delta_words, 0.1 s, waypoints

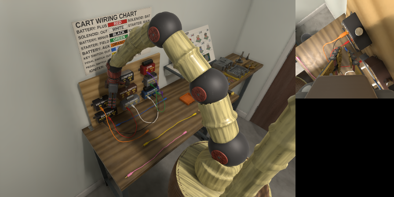R -221 724 790, -19 98 -1, -15 -2 99, 21. Camera 1833, 1 65 76, 100 -1 0

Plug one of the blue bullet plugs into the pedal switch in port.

R right 7 down 28 away 8 tipaway 1 ccw 7
